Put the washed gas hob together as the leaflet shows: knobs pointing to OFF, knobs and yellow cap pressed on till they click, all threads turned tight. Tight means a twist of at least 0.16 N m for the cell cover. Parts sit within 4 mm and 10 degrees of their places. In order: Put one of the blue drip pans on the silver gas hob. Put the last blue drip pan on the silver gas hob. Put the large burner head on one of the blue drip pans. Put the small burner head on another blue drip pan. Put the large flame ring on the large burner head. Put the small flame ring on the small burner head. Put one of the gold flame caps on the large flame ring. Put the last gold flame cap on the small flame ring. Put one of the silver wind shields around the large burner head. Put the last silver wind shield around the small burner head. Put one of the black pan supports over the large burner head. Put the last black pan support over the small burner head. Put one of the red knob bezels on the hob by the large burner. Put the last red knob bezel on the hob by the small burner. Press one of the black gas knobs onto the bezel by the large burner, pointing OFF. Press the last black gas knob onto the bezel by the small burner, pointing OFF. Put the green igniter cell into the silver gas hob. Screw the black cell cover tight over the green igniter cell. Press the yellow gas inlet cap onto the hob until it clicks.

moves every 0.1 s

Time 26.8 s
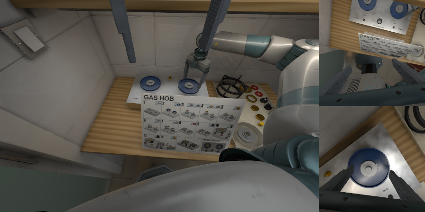C553 R556618385500600500565500424110e624547334 L506525298501600500596499527128e424479297

R556492460
R560500456
R560504455
R559507455
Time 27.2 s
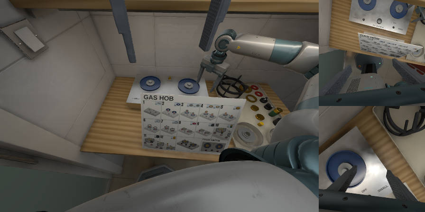C553 R574617372500600501565501424092e640548318 L506525298501600500596499527128e423479297

R559509455
R559511455
R559513454
R558513453
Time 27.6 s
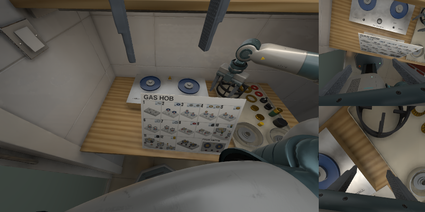C553 R593621358500600501565501424092e653550298 L506525299501600500596499527128e423479297

R556513451
R553513448e523502428
R549512445e519503426 Le502503501
R544513440e514504424 Le501499500
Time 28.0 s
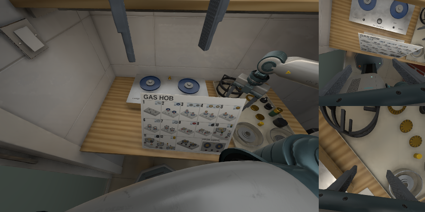C553 R611625343500600500565500424092e661550274 L505524299501600500596499527128e423479297

R536512436e510502423
R527513432e505501423
R516513431e501499427
R507512433e497498433
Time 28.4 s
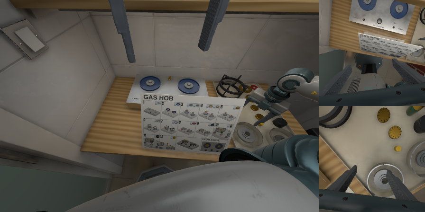C553 R621630322500600501565500424092e664551249 L505525299501600500596499527128e422479297

R501509445e496497446
R498506458e495498462
R497503476
hold
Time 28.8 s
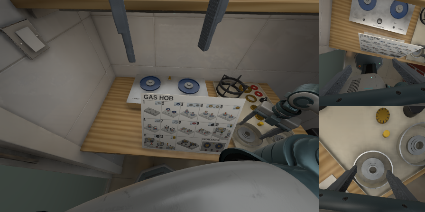C553 R622633307500600501565500424092e662551234 L505525299501600500596499527128e423479297

R499500495
hold
hold
hold
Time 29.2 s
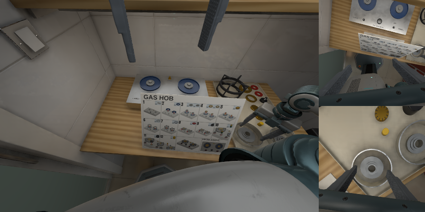C553 R621633306500600500565500424092e662550233 L505525299501600500596499527128e423479297

R499507499
R499516499
R499523499
R499525499
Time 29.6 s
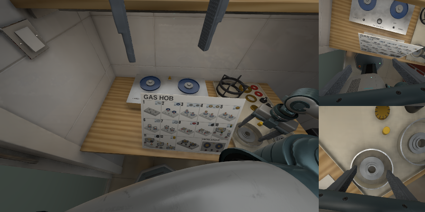C553 R621637306500600500565500424092e662550234 L505525299501600500596499527128e423479297

R499521499
R499515499e500504506
R499509499
hold
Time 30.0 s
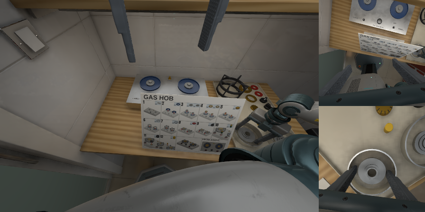C553 R621643306500600500565500424092e663551236 L505525299501600500596499527128e423479297

R500502499
hold
hold
R499499499500499500480
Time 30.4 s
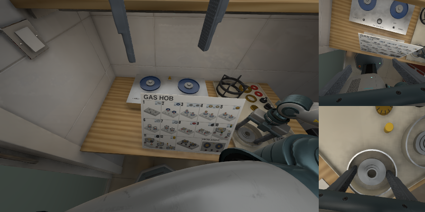C553 R621644306500600500565500424092e663551236 L505525299501600500596499527128e423479297

hold
hold
hold
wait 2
R499483499
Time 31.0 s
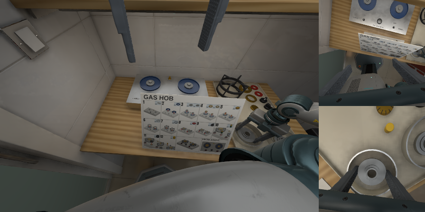C553 R621644306500600500565500424083e663551236 L505525299501600500596499527128e423479297

R500468501
R500455510e500499501
R500453522
R499460541
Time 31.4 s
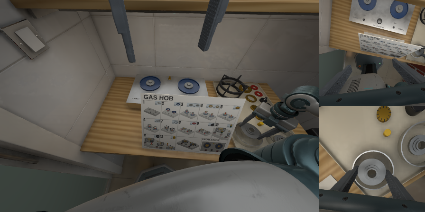C553 R621633309500600500565500424083e663551236 L505525299501600500596499527128e423479297

R498471555
R494481564e502502567
R488486567e499503572
R481488566
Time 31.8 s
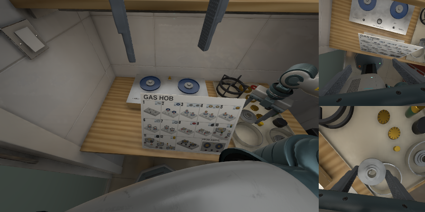C553 R620625328500600499565500424083e663551255 L505525299501600500596499527128e422479297

R473489563
R463489559
R455490553
R446490545
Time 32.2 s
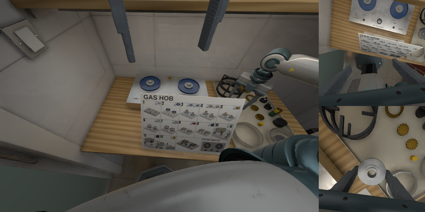C553 R610622347500600499565499424083e660550279 L505525299501600500596499527128e422479297

R441490537
R436489529
R433489524e470496561 Le501501501
R431489519e467494559
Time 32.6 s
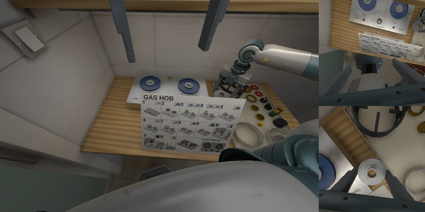C553 R591620359501600500565499424083e652550300 L505525299501600500596499527128e423479296

R430489516
R430490514
R430490513
R430492513
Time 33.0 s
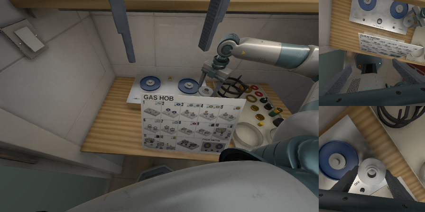C553 R568617364501600500565499424083e640548319 L506525299501600500596499527128e423479296

R429493513
R429496514e447497549
R429497516e445497546
R430498518e441495543
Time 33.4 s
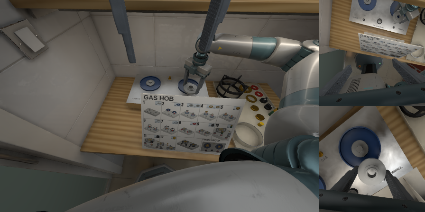C553 R546616369501600499565499424083e623547335 L506525299501600500596499527128e423479296

R431498520
R432498522
R433497525
R434498527
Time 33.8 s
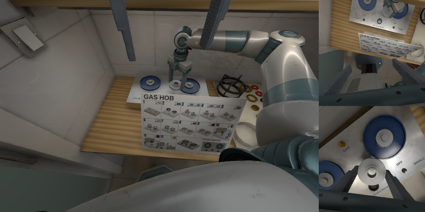C553 R524615376501600499565499424083e603545347 L506524298501600500596499527128e424478296

R434498529
R435498530
R436499530
R439504529
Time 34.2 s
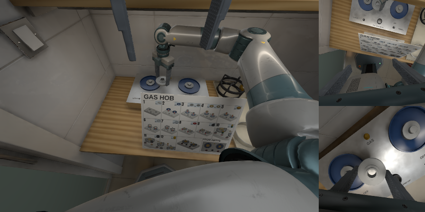C553 R503615386501600499565499424083e582546355 L506524298501600500596499527128e424478296

R443509526
R454510521
R467509514
R481505508
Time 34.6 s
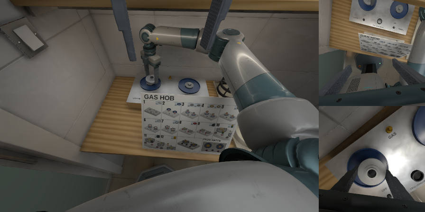C553 R487618394501600499565499424083e564548358 L506524298501600500596499527128e424478296

hold
hold
hold
hold
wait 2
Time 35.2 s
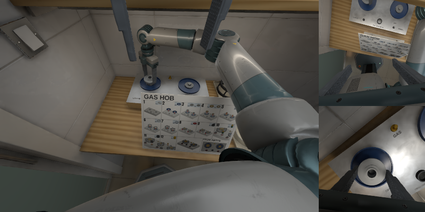C553 R485619395500600500565500424083e562548358 L506524298501600500596499527128e424478296

R500501499
R500503499
R500507499
R500508498
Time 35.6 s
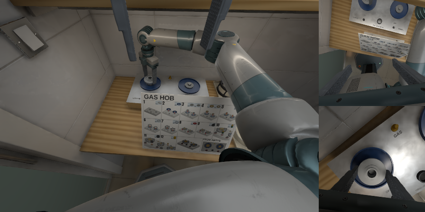C553 R485621395500600500565500424083e562549358 L506524298501600500596499527128e424478296

R500510498
R500509498
R500506499
hold
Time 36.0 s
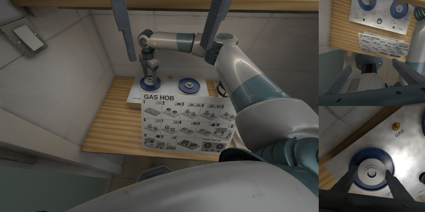C553 R485624395500600500565500424083e562551358 L506524298501600500596499527128e424478296

hold
hold
R499499498500500500515
hold
hold
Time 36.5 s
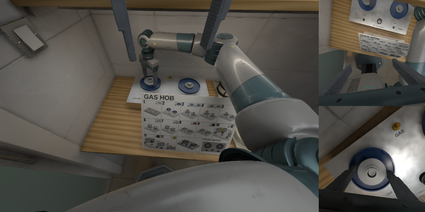C553 R485624395500600500565500424098e562551358 L506524298501600500596499527128e424478296

hold
R500493499
R500483499
R508472498
R522466495
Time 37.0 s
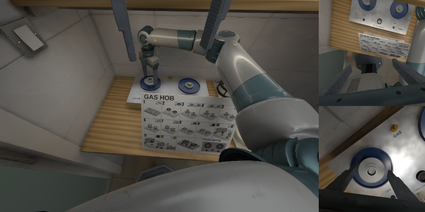C553 R486619395500600500565500424098e562549358 L506524298501600500596499527128e424478296

R540470492500500500486e539482496
R555480489
R565491486
R570499484500499500500
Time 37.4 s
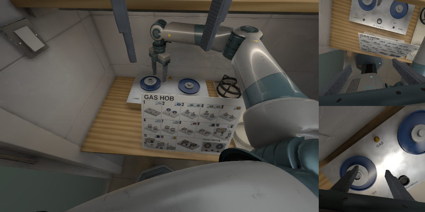C553 R503613392500600501565501424084e578545356 L506524298501600500596499527128e424478296

R570501482
R570502480
R569502478499499499500
R569502476
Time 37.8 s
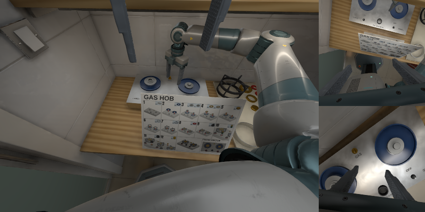C553 R526614386500600501566501425084e600546349 L506524298501600500596499527128e424478296

R568502475499499499500
R568502474e558502465
R567502472e557501461
R567502471499499499500e555501458
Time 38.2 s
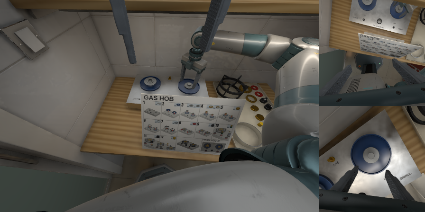C553 R548616378500600501567501426084e620547337 L506525298501600500596499527128e423479296

R566502470e554502454
R565503469
R565504468500499500500
R564505467
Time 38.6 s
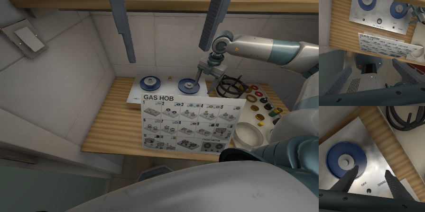C553 R570617368500600501568501426084e637548322 L506525299501600500596499527128e423479296

R564506465
R563507464499499499500
R562508463499499499500
R561509463
